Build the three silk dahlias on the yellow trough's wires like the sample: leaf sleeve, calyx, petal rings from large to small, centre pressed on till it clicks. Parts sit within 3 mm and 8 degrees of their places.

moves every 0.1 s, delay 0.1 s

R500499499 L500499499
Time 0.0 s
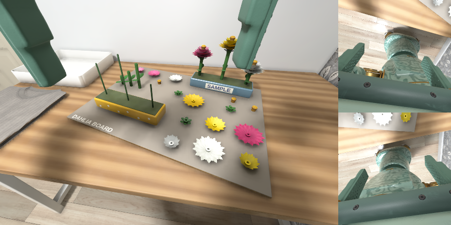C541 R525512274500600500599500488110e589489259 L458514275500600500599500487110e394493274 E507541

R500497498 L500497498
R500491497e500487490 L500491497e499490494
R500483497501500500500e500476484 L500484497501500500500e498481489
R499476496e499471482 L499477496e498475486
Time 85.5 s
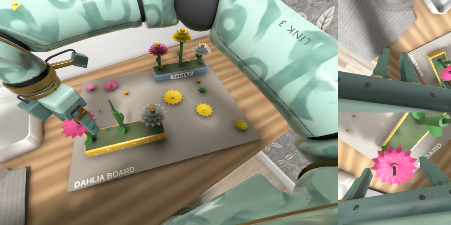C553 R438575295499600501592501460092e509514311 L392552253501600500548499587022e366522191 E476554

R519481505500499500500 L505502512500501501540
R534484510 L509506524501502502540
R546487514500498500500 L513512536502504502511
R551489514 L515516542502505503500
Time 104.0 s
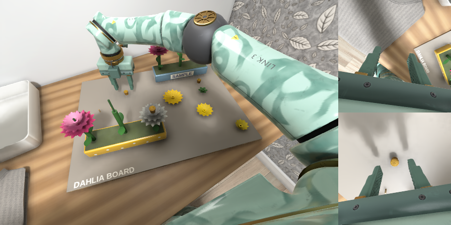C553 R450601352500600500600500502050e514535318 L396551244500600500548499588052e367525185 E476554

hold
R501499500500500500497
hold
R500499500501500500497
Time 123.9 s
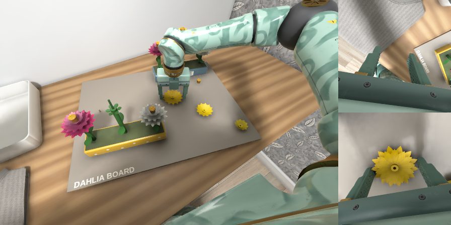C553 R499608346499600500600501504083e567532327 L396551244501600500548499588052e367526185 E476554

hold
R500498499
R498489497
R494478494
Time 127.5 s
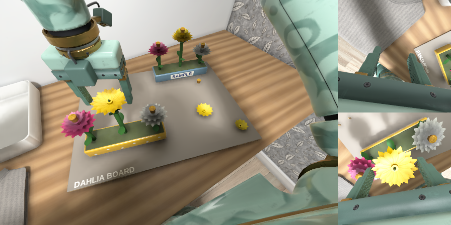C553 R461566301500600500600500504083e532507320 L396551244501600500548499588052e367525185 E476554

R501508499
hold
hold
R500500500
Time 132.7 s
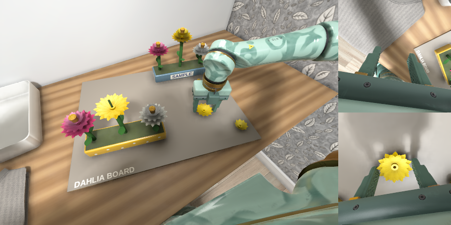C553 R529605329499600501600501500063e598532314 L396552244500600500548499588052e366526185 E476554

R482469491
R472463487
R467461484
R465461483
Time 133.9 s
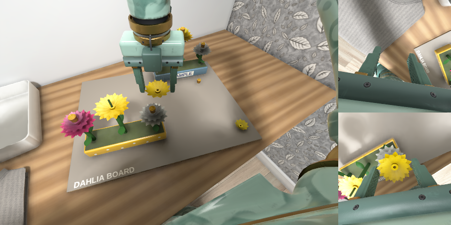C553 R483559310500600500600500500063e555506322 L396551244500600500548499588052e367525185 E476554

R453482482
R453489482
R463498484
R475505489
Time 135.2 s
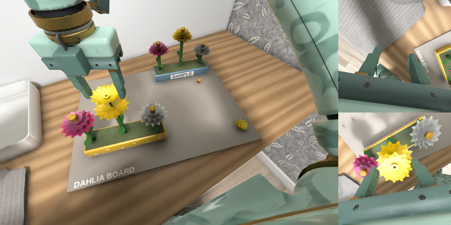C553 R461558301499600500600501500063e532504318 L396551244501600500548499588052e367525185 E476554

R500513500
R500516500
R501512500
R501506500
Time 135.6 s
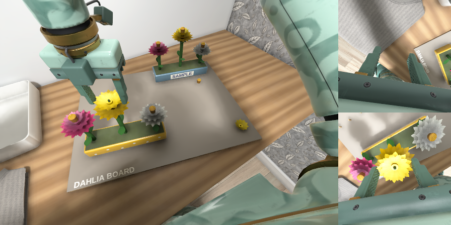C553 R461563301499600500600501500063e532507320 L396551244501600500548499588052e367525185 E476554

R500502500
hold
hold
R500500500500500500509
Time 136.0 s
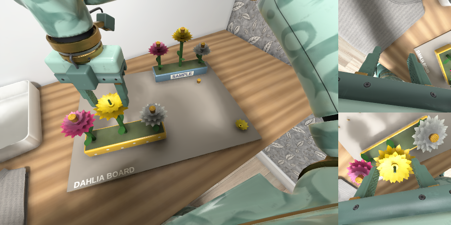C553 R461564301499600500600501500063e532507320 L396551244500600500548499588052e367525185 E476554

hold
R501498499
R502490499
R505482499500500500497
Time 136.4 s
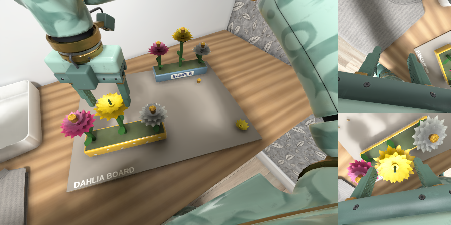C553 R461561301499600500600501500072e532506319 L396551244501600500548499588052e367525185 E476554

R517480499499500500500
R533483500498501500497
R545493504498501500497
R551503508497500500497
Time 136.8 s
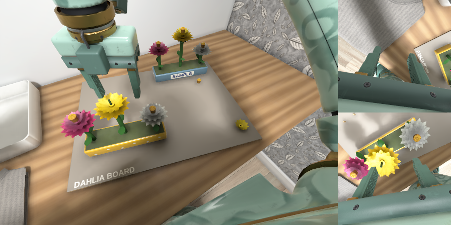C553 R473556302499600498600501499066e545504321 L396551244501600501548499588052e367525185 E476554

R551513510496500499497
R550520512496501499497
R549525512496501499497
R547527512496501499497
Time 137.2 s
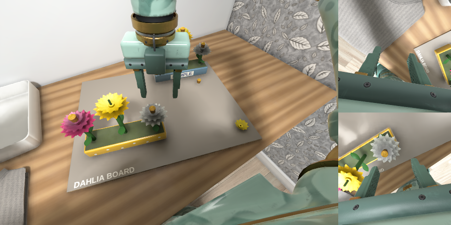C553 R497565307499600492600501498059e568511323 L396551244501600500548499588052e367525185 E476554

R546529511496501499497
R546530510496501500497
R546530508496501500497
R547529507496501499497
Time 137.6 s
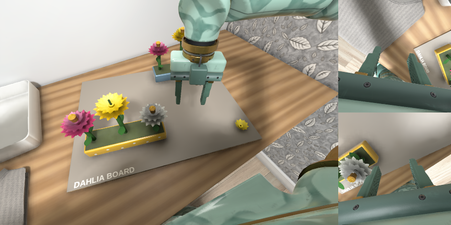C553 R517578312498599486600501496053e589521318 L396551244501600501548499588052e366525184 E476554

R547528505497501499500
R547527504
R548526502
R549525501500501499500
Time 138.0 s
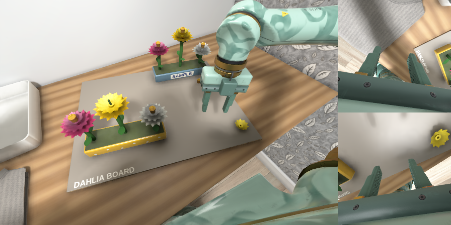C553 R536589313498599484600501496053e607530306 L396551244501600501548499588052e367525185 E476554

R550524499
R549522497
R540519496
R528515496
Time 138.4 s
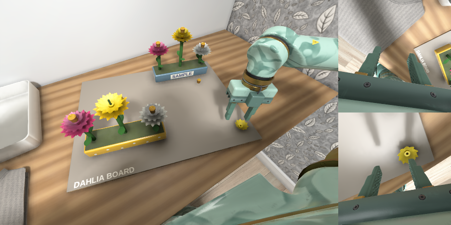C553 R555599313498599484600501495053e621537289 L396551244501600501548499588052e366526185 E476554

R514508497
R505502499
hold
hold
R500505500
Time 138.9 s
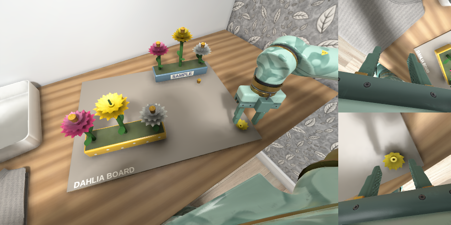C553 R559601312499599484600500495053e623538285 L396551244501600500548499588052e367525185 E476554

R500510499500500500497
R500511499
R500509499
R499506500
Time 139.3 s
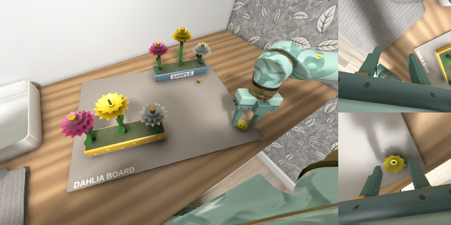C553 R559605312499599483600500495050e623539286 L396551244500600500548499588052e367525185 E476554

hold
R500500500
R501500500500500500497
hold
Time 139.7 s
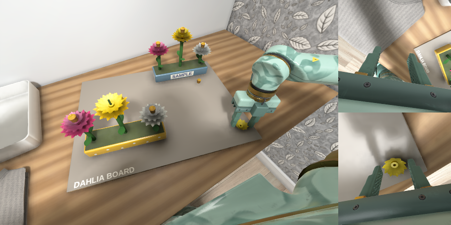C553 R559606312499599484600500495048e622539286 L396551244500600500548499588052e367525185 E476554

R500500500500500500497
R500499499500500500497
R500499499500500500497
R500500500500500500497
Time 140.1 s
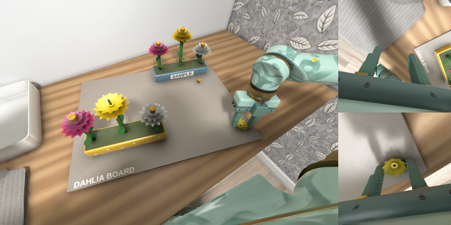C553 R559606312499599483600500495044e623539286 L396551244500600500548499588052e367525185 E476554

R500500500
hold
R500498500
R497491500
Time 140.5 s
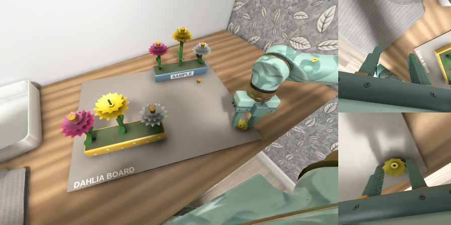C553 R559606312499599483600500495043e622539286 L396551244500600500548499588052e367525185 E476554

R491483499
R479476499
R466471499
R459470498e475482536
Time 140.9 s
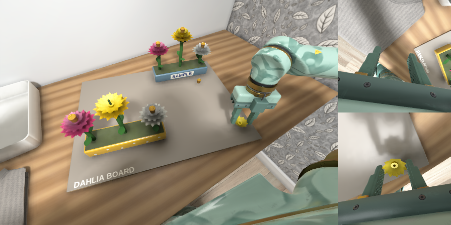C553 R552598312499599484600500495043e618536294 L396551244500600500548499588052e366525185 E476554

R456470497e470478537
R455470497e467476535
R455471497
R455471496
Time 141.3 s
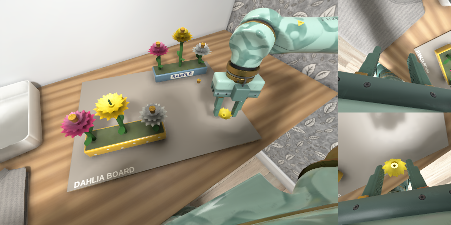C553 R533585311500599484600500495043e603526309 L396551244500600500548499588052e366525185 E476554

R454472495
R454472494
R453473494
R453474494500501501500
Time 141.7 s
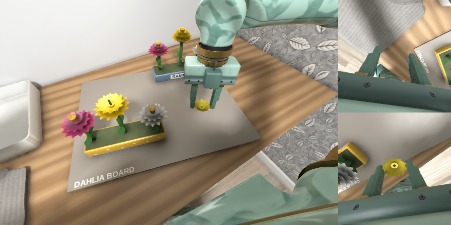C553 R513573308500599483600500495043e584518320 L396552244500600500548500588052e367526185 E476554

R453475493
R452476492
R451477493
R450480493
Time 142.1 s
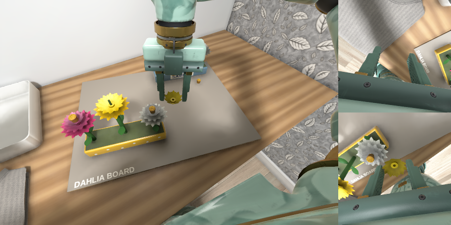C553 R490561305499599483600500494043e562511324 L396552244500600500548500588052e367526185 E476554

R450482493
R449485493
R451489493
R461496495
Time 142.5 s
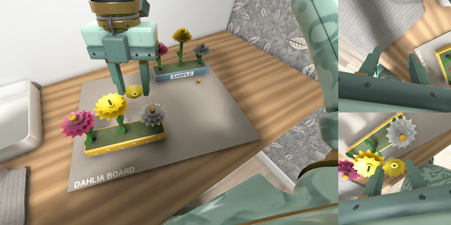C553 R468555301500598483600499494043e541507322 L396552244500600500548499588052e367526185 E476554

R473502498
R486504500
hold
hold
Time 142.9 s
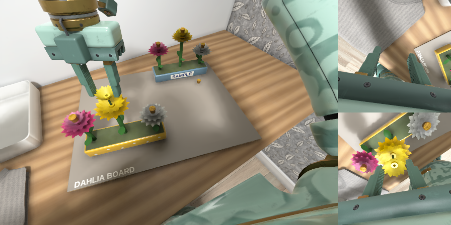C553 R461555300499598483600500494043e533507320 L396552244500600500548499588052e367526185 E476554

hold
R501501500
R500504500
R500506500
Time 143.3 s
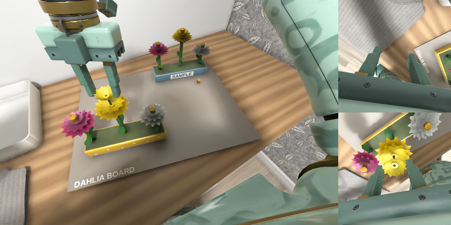C553 R461556301499599483600500494043e534508320 L396552244501600500548499588052e367526185 E476554

R501508500
R501509500
R500510500
R500507500
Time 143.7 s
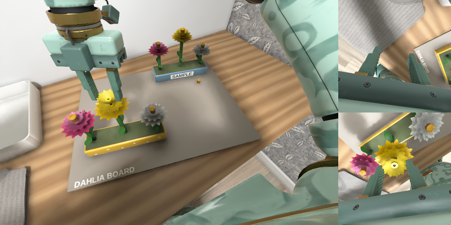C553 R461560301499599483600500494043e534510321 L396552244501600500548499588052e367526185 E476554

R500504499
hold
hold
R501500500
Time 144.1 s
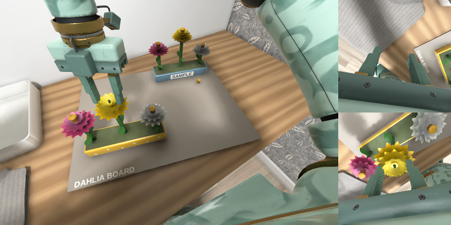C553 R461561301499599483600500494043e534510322 L396552244501600500548499588052e367526185 E476554

hold
hold
R500500500500500500509
hold
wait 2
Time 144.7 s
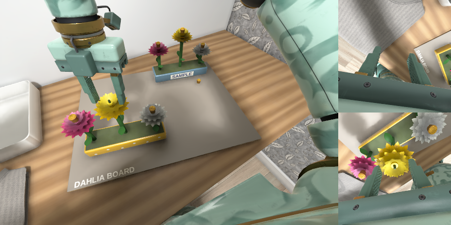C553 R461561301499599483600500494052e534511322 L396552244501600500548499588052e367526185 E476554

R501494499
R501486499
R506483506501500500497
R515487515502499500500
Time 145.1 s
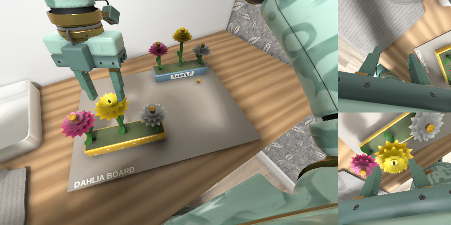C553 R462557302499599484600501494049e535508321 L396552244501600500548499588052e367526185 E476554

R525494526503499500497
R533499534505499500500
R537502538507499500497
R538505538508499499500
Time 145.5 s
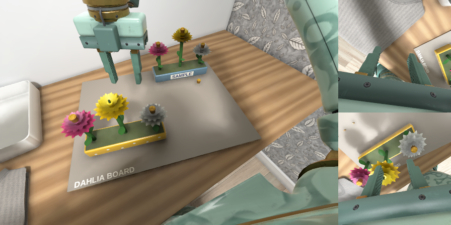C553 R475556316498600490600501496043e549506322 L396552244501600500548499588052e367526185 E476554

R538509538509499499497
R538514536509499499500
R538518535510498499497
R538519535510498499500
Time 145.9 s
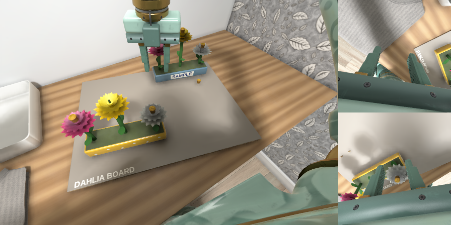C553 R493563334499600506600501499037e564508322 L396552244501600500548499588052e367526185 E476554

R538517536510499500497
R537515537510499500500
R537513537507499500497
R537511538503499499500
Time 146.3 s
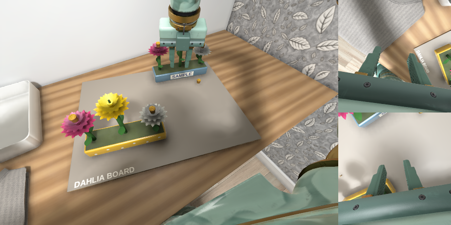C553 R508569348499599517600501500031e579512320 L396552244501600501548499588052e366526185 E476554

R537511539501499499497
R537511538501499500500
R534510536501499500500
R530510532
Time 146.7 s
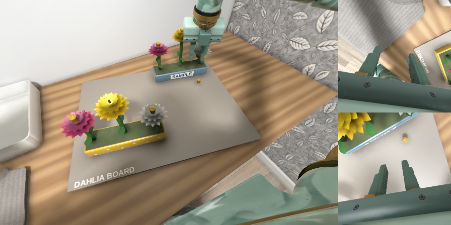C553 R525574367499598518600501502028e587517318 L396552244501600501548499588052e366526185 E476554

R521515523
R510523510
R503534502501499500497
R500545500
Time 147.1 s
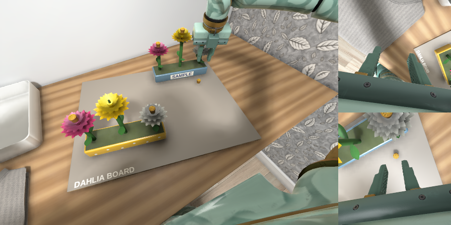C553 R529584371499598518600500502028e589522318 L396552244501600500548499588052e367526185 E476554

R500546500500500500500
R500538499
R500524499
R500509499
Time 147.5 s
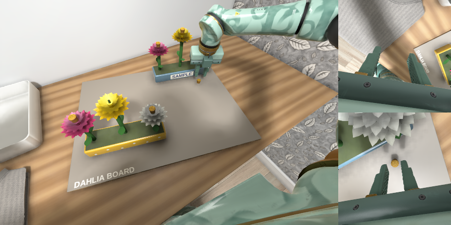C553 R529601371500598518600500502025e587529320 L396552244501600500548499588052e367526185 E476554

hold
hold
hold
R500505499
R500510499500500500497
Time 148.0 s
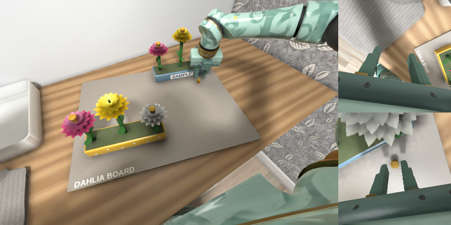C553 R529602371499598518600500502025e588530320 L396552244500600500548499588052e367526185 E476554

R500511499
R500508500
R500505500e498498501
R500503500e498498501
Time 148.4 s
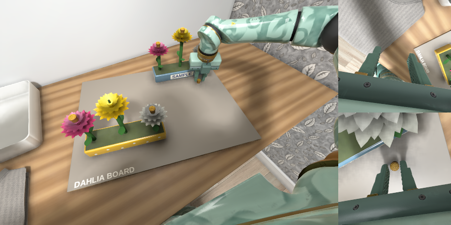C553 R529606371499598518600500502022e587531321 L396551244500600500548499588052e366526185 E476554

hold
hold
hold
R500500499500500500478
hold
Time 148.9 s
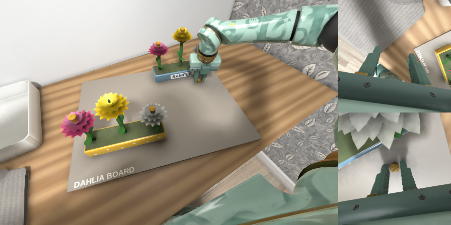C553 R529606371499598518600500502022e587531321 L396551244500600500548499588052e367525185 E476554

hold
hold
R499494499
R497484497
